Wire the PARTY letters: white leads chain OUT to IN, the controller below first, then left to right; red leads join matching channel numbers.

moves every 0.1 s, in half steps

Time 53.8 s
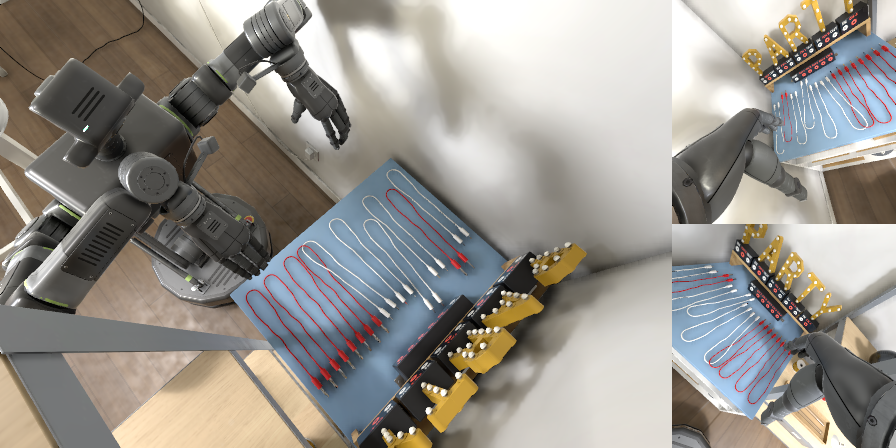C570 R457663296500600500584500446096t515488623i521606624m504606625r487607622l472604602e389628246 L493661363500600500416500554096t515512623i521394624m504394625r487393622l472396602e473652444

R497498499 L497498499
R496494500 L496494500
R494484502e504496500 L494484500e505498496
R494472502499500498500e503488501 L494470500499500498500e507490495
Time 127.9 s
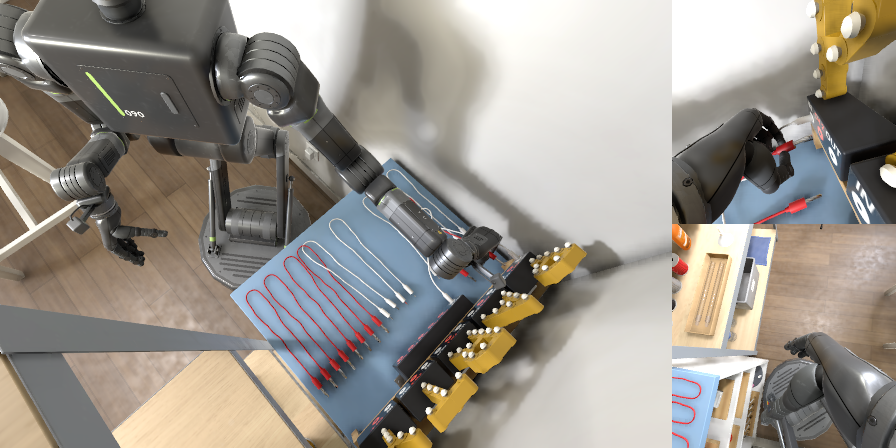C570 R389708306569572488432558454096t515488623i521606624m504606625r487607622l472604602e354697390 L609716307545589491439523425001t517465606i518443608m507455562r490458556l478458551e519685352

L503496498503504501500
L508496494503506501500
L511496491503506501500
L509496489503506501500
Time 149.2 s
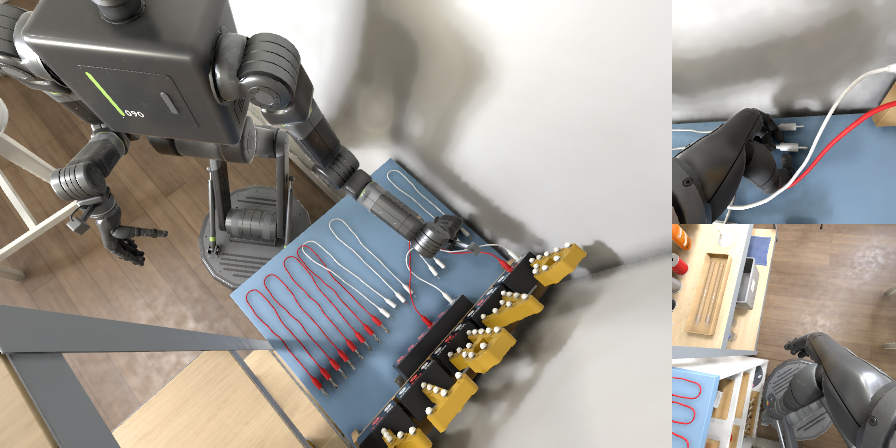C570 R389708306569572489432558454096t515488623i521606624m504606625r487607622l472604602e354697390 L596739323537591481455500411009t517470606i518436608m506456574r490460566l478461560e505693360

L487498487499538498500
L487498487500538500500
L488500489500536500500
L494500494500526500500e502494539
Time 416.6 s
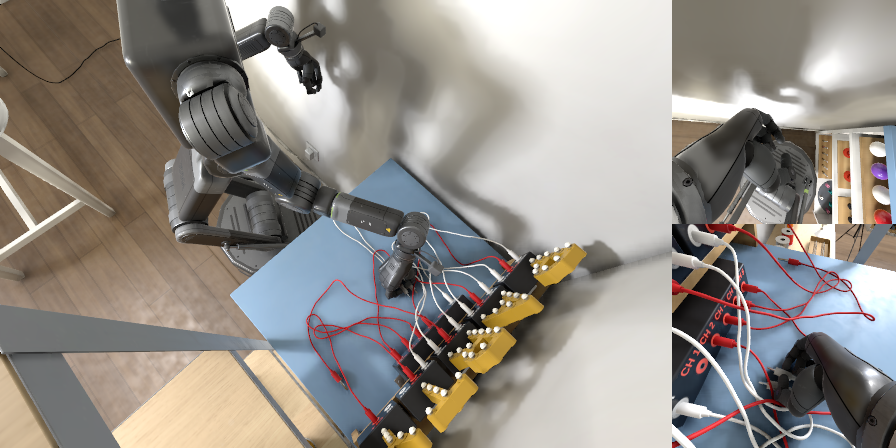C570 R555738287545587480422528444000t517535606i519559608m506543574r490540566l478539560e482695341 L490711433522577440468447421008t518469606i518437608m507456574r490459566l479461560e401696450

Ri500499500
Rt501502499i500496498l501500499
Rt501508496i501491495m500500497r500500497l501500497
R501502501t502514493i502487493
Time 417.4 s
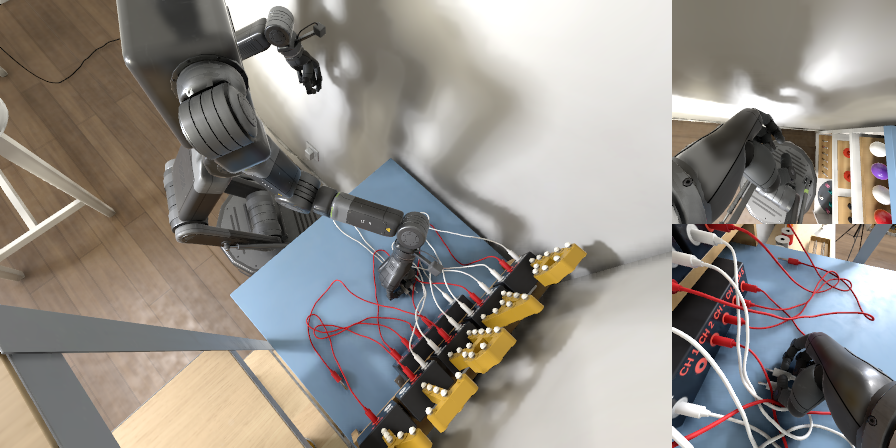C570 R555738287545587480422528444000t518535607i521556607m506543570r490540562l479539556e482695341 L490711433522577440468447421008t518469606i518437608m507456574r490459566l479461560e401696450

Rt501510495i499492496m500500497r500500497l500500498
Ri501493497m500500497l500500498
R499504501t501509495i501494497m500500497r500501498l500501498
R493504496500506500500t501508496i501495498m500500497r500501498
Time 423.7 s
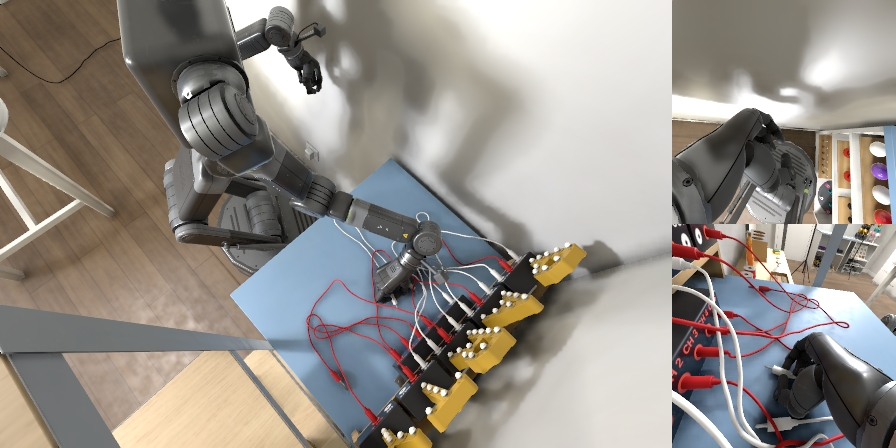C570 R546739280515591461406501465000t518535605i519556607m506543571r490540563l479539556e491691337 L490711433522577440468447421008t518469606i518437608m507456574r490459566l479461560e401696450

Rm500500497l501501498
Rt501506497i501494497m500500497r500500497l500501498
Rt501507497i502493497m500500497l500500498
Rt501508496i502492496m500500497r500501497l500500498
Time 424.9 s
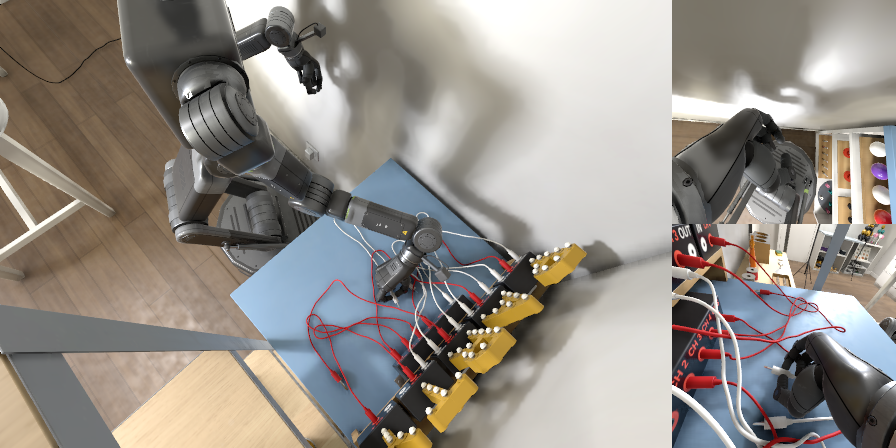C570 R546735281517591462408501461001t518535606i520556607m506545563r490542556l478542551e489692338 L490711433522577440468447421008t518469606i518437608m507456574r490459566l479461560e401696450

R491418508499472501500i500495498
R486412500497468503500t500506498i500494497
R476412481497470506500t501507497i501493496r500501500e463514472
R469418461494474508500t501508496i502492495e466512455
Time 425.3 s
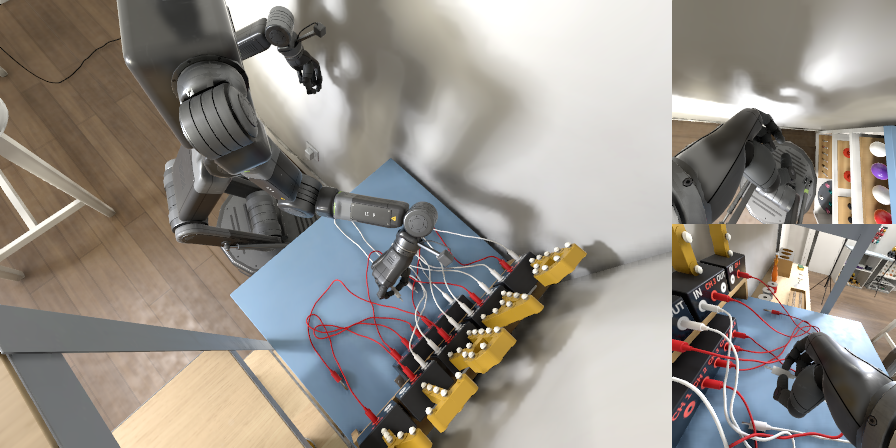C570 R543717281523591465418498443001t518535606i519556608m506545563r490543556l478542551e482695337 L490711433522577440468447421008t518469606i518437608m507456574r490459566l479461560e401696450

R462440437493480510500t501509495i502491494
R457466422491486511500t501511495i501490494
R453482410491492511500t501511494i501489493
R452490405491494511500t501510495i501490494
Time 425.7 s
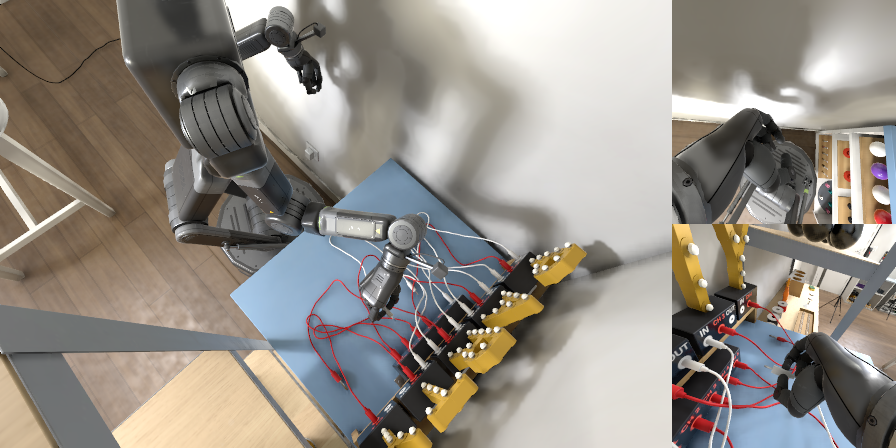C570 R536709268521590463425491435000t518535606i519556607m506545563r490543556l478542551e475697326 L490711433522577440468447421008t518469606i518437608m507456574r490459566l479461560e401696450

R452492403491496511500t501506498i501493497
R454494405491496511500t501505498i501494497
R467500410491500511500t501506498e490496466
R480508412491504508500t500505498i501494497e505492470
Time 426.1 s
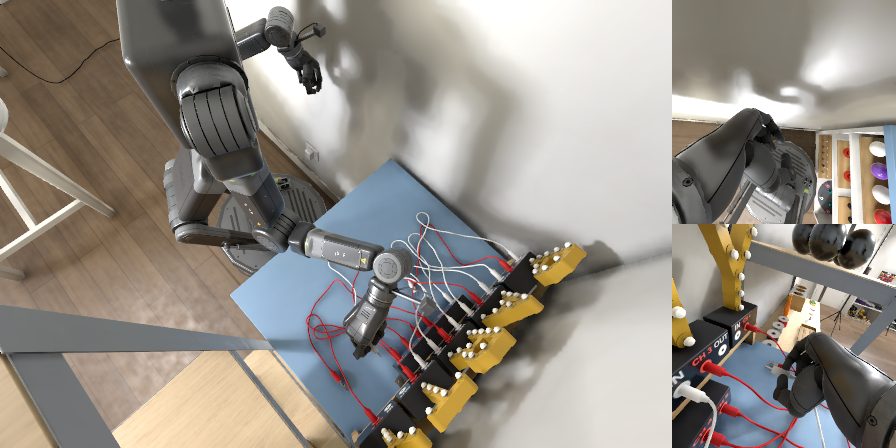C570 R525708246514589458428480434001t518535606i519556608m506545563r490543556l478542551e470696316 L490711433522577440468447421008t518469606i518437608m507456574r490459566l479461560e401696450

R494512415491506505500t500506498
R501514419491508503500t501508497i502493496
R507516435494506503500t501509496i502491495
R513514449496504501500t501510495i502490494
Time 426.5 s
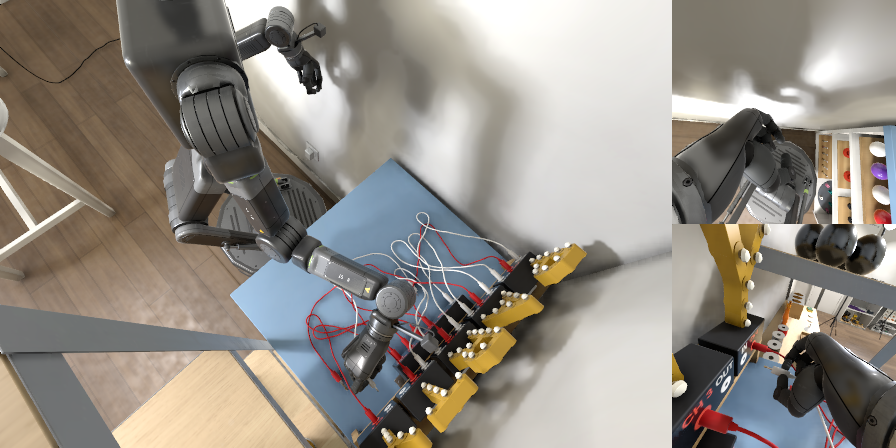C570 R524711229509588453425475438000t518535606i520556608m506545563r490543556l478542551e474693309 L490711433522577440468447421008t518469606i518437608m507456574r490459566l479461560e401696450

R515510469t501511494i501489493
R512506483t502512493i502488492
R506502494t501508496i500491495
Rt501505498i500494497
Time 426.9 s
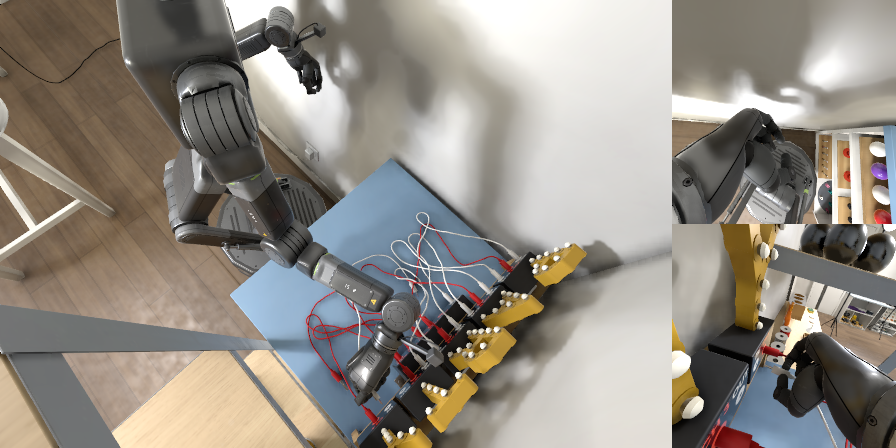C570 R526713224509587452425474439000t518535606i519556608m506545563r490543556l478542551e477692306 L490711433522577440468447421008t518469606i518437608m507456574r490459566l479461560e401696450

hold
hold
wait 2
R503498503
hold
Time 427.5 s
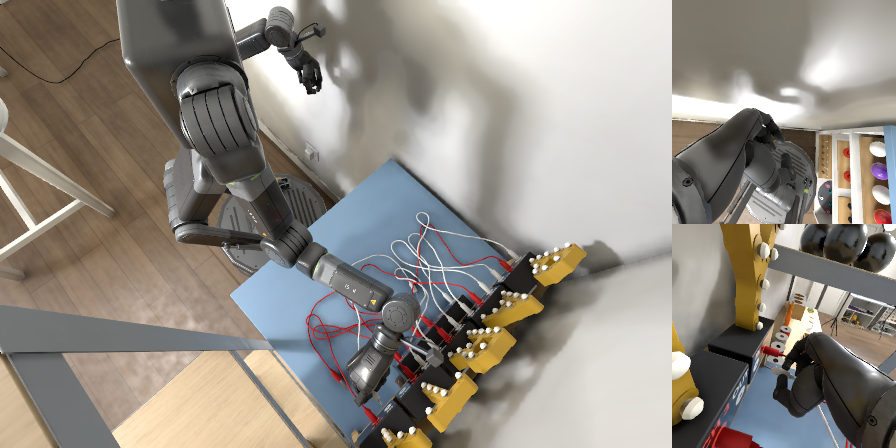C570 R526714224509587452425474439000t519535606i519556608m506545563r490543556l478542551e477692306 L490711433522577440468447421008t518469606i518437608m507456574r490459566l479461560e401696450

hold
hold
R506494500503494503500
R509492497504490504500
R510492493504490504500
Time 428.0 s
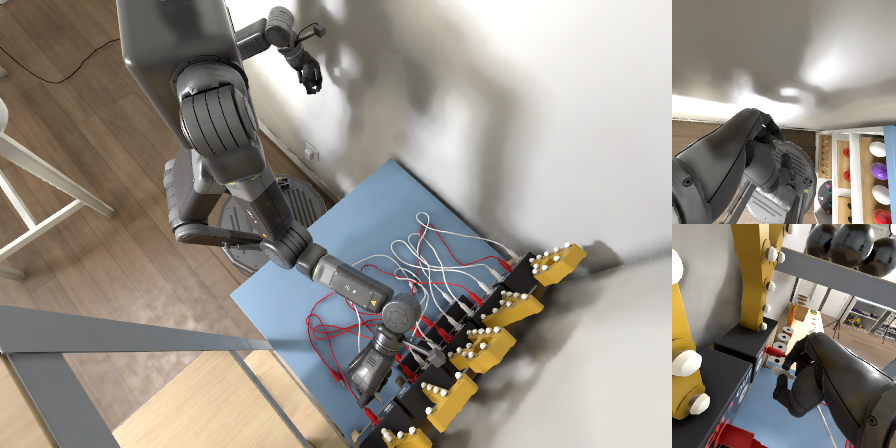C570 R528713223509588454428474435000t519535606i519556608m506545563r490543556l478542551e477692306 L490711433522577440468447421008t518469606i518437608m507456574r490459566l479461560e401696450

R510494493503492503500
R510496493
R507496496
R504496499
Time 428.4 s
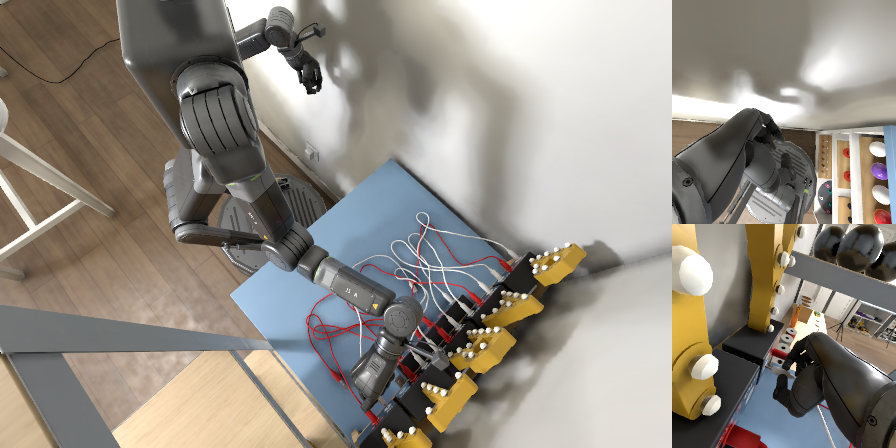C570 R529712222510589455430474433000t519535606i519556608m506545563r490543556l478542551e477691304 L490711433522577440468447421008t518469606i518437608m507456574r490459566l479461560e401696450

R503496500
hold
hold
hold
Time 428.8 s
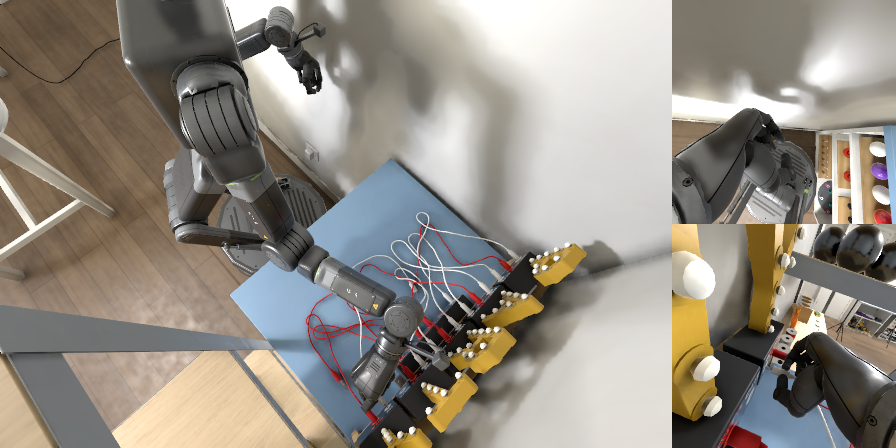C570 R529712222510589455430474433000t518535606i519556608m506545563r490543556l478542551e478691304 L490711433522577440468447421008t518469606i518437608m507456574r490459566l479461560e401696450

R503500497t501509495i502490494m500500501r500500501l500500501
R506500494t501514493i503486491
R512498492t502516491i503484489
R516496491t503519489i504482487r500500499
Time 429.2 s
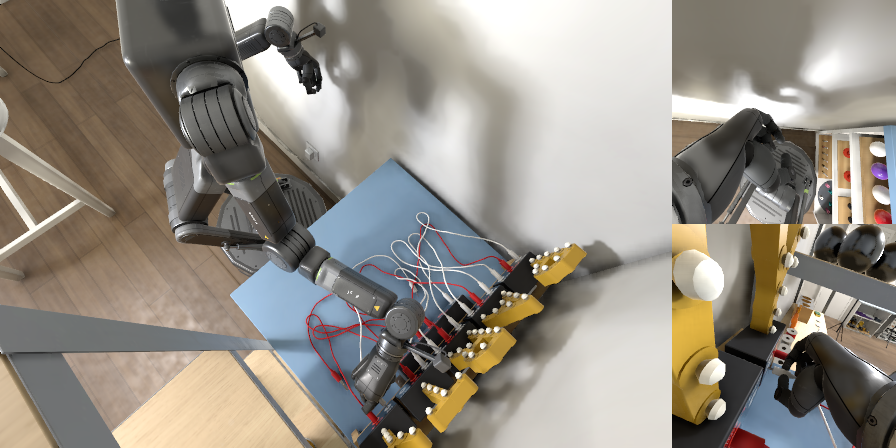C570 R530713221510589455430474433000t517535606i519556608m506545564r490543557l478542552e479690304 L490711433522577440468447421008t518469606i518437608m507456574r490459566l479461560e401696450

R517496492t504522486i505479484m500500499
R516500493500498500500t505524483i506477481l500500499
R514500492t506527481i507475478
R514500489t506528479i507473476
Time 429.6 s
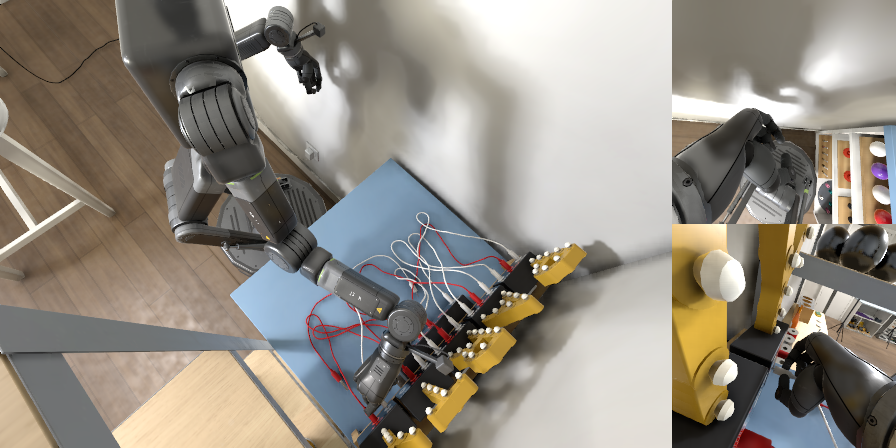C570 R531713220510589456430474433000t516536605i519556608m506545563r490543556l478542551e480689303 L490711433522577440468447421008t518469606i518437608m507456574r490459566l479461560e401696450

R514498489
R513494488t506528478
hold
hold
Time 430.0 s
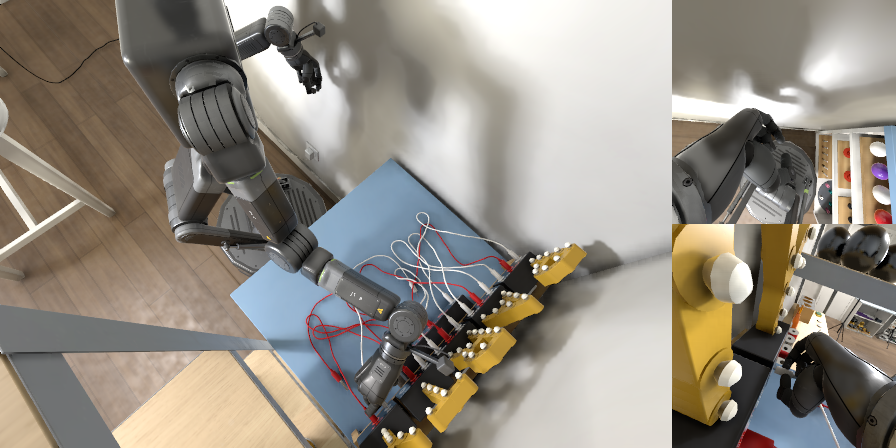C570 R531713219510589456430474433000t515537605i518557608m506545563r490543556l478542551e480689302 L490711433522577440468447421008t518469606i518437608m507456574r490459566l479461560e402696450

hold
R503500500500500500500
hold
R503502497
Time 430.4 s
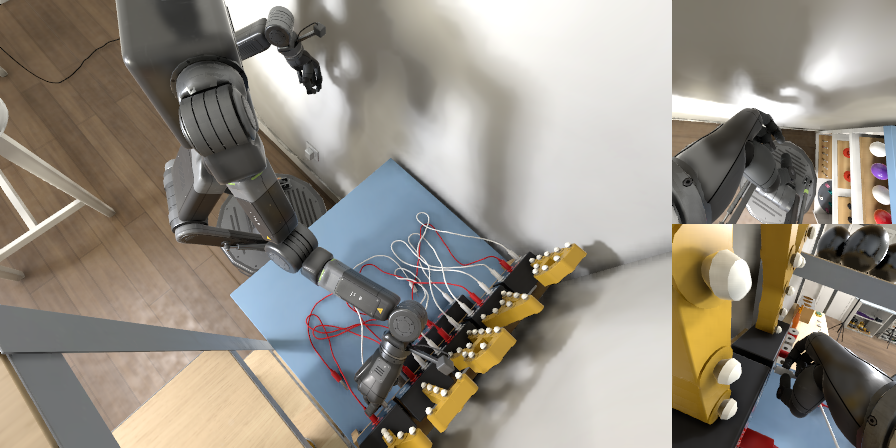C570 R531713220510589456430474433000t515538605i518557608m506545563r490543556l478542551e480689303 L490711433522577440468447421008t518469606i518437608m507456574r490459566l479461560e402696450

hold
R501498501
hold
hold
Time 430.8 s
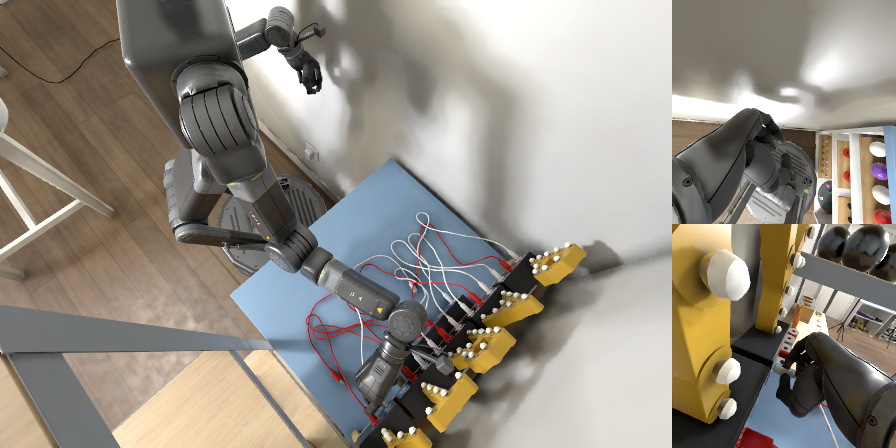C570 R531713220510589456430474433000t516538605i518557608m506545563r490543556l478542551e480689303 L490711433522577440468447421008t518469606i518437608m507456574r490459566l479461560e401696450

hold
R501498501
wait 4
Rt503516490i504482489
Rt500502499i500498499
Rt500499500i500501500
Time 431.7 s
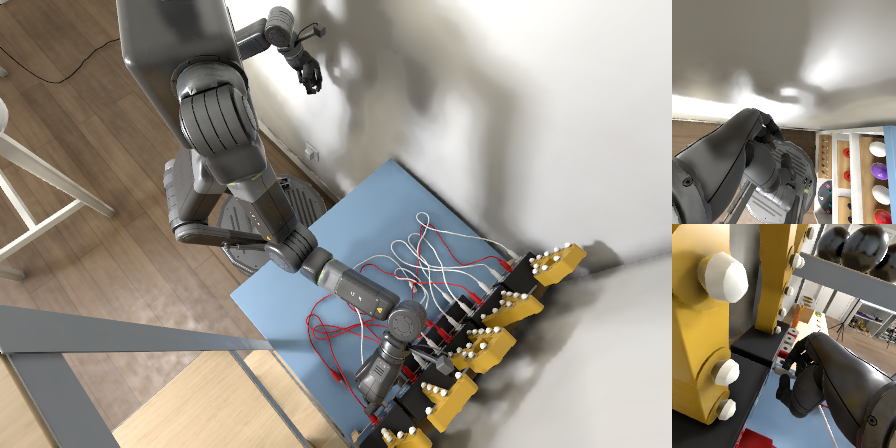C570 R531713220510589456430474433000t515536606i518557608m506545563r490543556l478542551e480689303 L490711433522577440468447421008t518469606i518437608m507456574r490459566l479461560e401696450

Rt500499500i500502500
R501500501t500498500i500502500
Rt500498500i500502500
Rt501496500i499504499m500499504r500499502l500499501
Rt502496500m500499506r500498506l501498505
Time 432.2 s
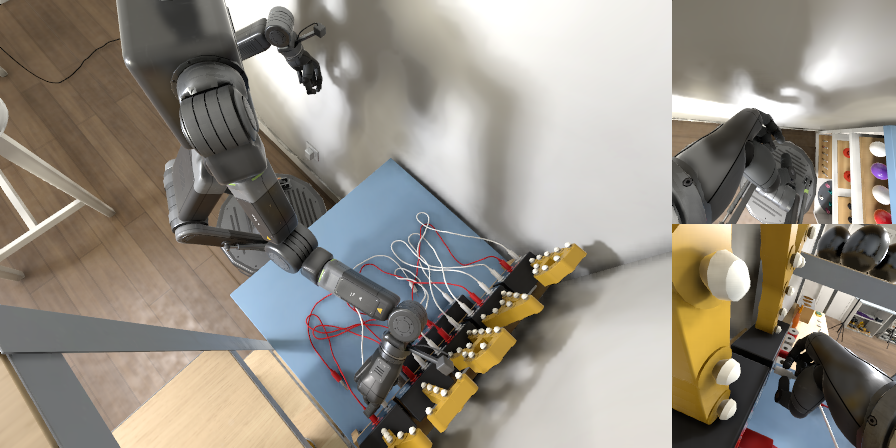C570 R531713220510589456430474433005t516532605i518561607m506544565r490542557l478541551e480689303 L490711433522577440468447421008t518469606i518437608m507456574r490459566l479461560e401696450

Rt502498501i499504500m500500507r500499505l501499504
Rm500500506r500499503l501498504
R503498500m500500505r500498504l501499504
R506496494t500501500m500499503l500499504
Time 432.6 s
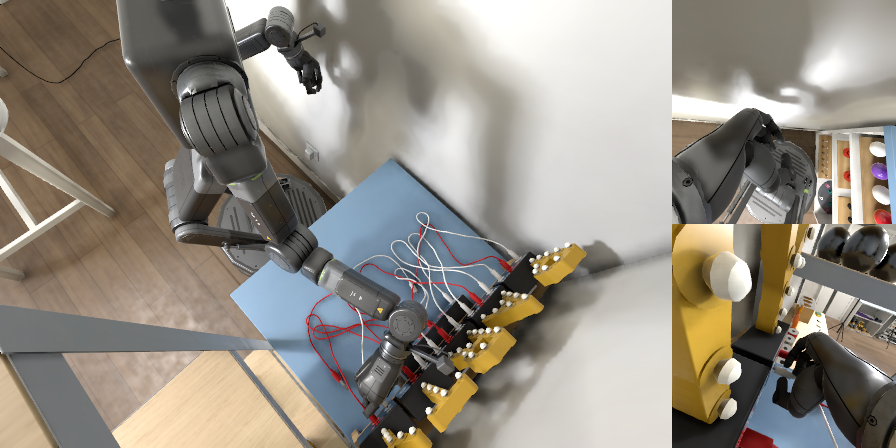C570 R531713220510589456430474433007t517531606i518563607m506544572r490541562l479539556e480689303 L490711433522577440468447421008t518469606i518437608m507456574r490459566l479461560e401696450

R506494494m500500502
R501496499r500500502
R495498510i500499500
R487498518i500498500m500500501r500501501l501500501
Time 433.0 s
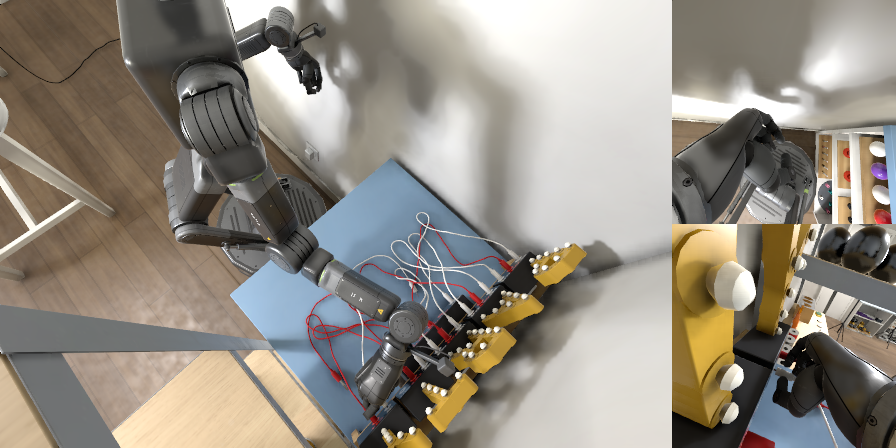C570 R531713220510589456430474433006t517532606i518564608m506543573r490539565l478539559e480689303 L490711433522577440468447421008t518469606i518437608m507456574r490459566l479461560e401696450

R484498524499500501500
R482498525
R485498522
hold
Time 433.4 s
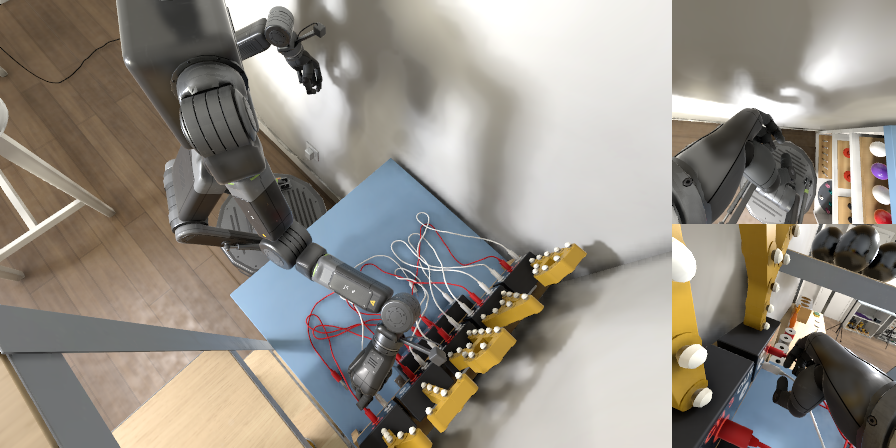C570 R528713223509589455431474433006t517532606i518562608m507543574r490540566l479539560e476692306 L490711433522577440468447421008t518469606i518437608m507456574r490459566l479461560e401696450

hold
R501498501
hold
Rt500501500i500498500
Rt500504500i500495500
hold
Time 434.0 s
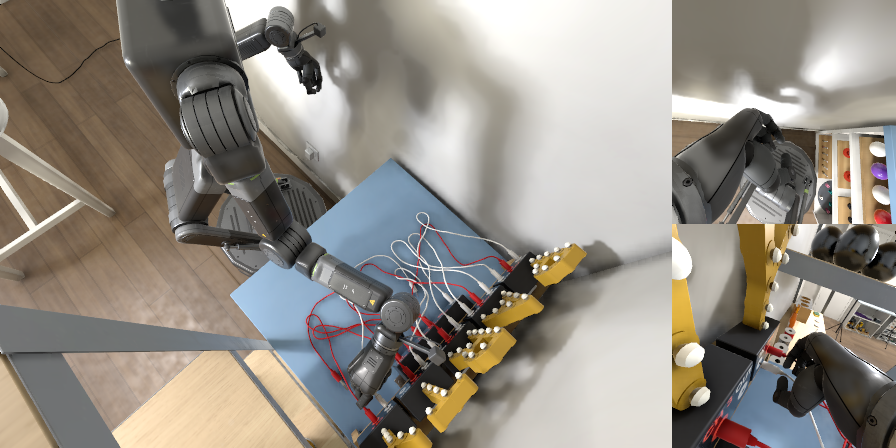C570 R527713224509589455431474433005t517532606i518562608m507543574r490540566l479539560e476692306 L490711433522577440468447421008t518469606i518437608m507456574r490459566l479461560e401696450

Ri500495500
Rt500502500i500495500
Ri501495500
Rt500502500i501495499
